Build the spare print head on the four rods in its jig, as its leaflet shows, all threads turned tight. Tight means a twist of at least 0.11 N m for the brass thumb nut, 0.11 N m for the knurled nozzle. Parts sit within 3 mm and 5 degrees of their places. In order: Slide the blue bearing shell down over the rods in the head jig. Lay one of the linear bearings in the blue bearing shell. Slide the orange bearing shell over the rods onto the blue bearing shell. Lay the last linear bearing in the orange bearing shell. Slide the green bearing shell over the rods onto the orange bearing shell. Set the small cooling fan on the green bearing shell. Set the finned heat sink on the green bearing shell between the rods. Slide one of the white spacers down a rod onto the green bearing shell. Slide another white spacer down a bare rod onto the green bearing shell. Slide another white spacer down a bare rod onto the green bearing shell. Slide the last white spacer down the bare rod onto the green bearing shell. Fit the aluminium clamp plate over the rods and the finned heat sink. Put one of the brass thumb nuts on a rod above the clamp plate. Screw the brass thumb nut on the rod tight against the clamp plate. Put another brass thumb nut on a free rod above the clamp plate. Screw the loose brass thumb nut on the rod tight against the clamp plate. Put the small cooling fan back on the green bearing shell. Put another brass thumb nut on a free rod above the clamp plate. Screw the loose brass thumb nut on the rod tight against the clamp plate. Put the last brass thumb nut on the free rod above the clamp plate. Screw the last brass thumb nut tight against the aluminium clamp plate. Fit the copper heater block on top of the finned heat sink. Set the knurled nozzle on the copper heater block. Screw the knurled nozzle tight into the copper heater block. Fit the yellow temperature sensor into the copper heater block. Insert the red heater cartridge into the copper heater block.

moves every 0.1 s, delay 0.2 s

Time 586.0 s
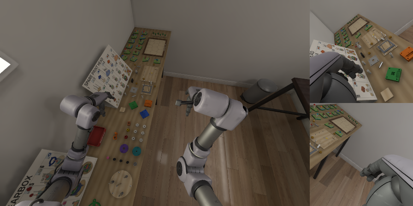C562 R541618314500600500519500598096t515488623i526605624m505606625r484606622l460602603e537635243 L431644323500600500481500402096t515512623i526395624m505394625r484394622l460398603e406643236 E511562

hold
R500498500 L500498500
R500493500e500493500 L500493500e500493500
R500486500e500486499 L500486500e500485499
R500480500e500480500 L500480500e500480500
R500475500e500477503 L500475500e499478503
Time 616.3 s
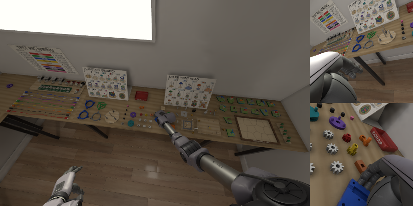C558 R508735354500600500440500580053t515513625i524581625m505581625r486580622l466575609e544643271 L405671242500600500547500412096t515512623i526395624m505394625r484394622l460398603e449647150 E472558

R548466491500516500500
R554469489500518500500
R557470489500519500500
R557473489500520500500
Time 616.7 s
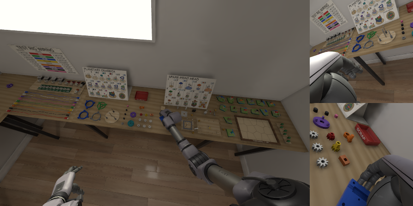C558 R522722351500600500453500588053t515513624i524581626m505581625r486580622l466575609e557650257 L405671242500600500547500412096t515512623i526395624m505394625r484394622l460398603e449647150 E472558

R558474489500520500500
R559477488500520500500
R558480489500520499500
R554487490499519499500
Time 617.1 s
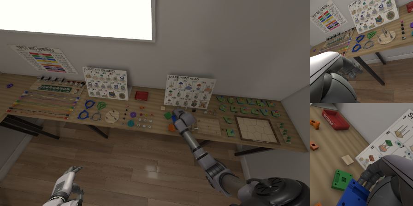C558 R546710347499600500480500598053t515513624i524581626m505581625r486580622l466575609e576652246 L405671242500600500547500412096t515512623i526395624m505394625r484394622l460398603e449647150 E472558

R546495491500516500500
R530506494500510500500
R515513497500505500500
R505511499
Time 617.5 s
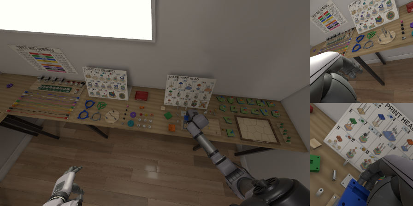C558 R569704342500600500508500600053t515513624i524581626m505581625r486580622l466575609e595648241 L405671242500600500547500412096t515512623i526395624m505394625r484394622l460398603e449647150 E472558

R501504499500501499500
hold
hold
hold
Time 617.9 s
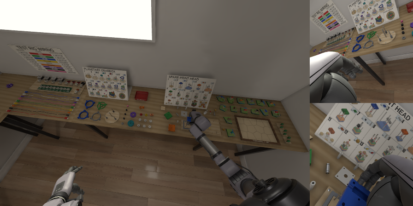C558 R573708341500600500513500599053t515513624i524581626m505581625r486580622l466575609e596647240 L405671242500600500547500412096t515512623i526395624m505394625r484394622l460398603e449647150 E472558

R500501500
R500503500500498500500
R500505500500497499500
R501505500
R500505500
